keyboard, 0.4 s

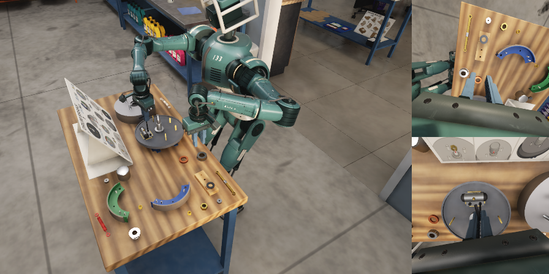R -269 810 1039, 1 100 0, -65 0 76, 4. L -22 740 803, 0 100 1, -86 1 -50, 22. Base. Camera 947, 0 67 75, 100 -1 0

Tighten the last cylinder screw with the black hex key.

R> s2 e49 x4
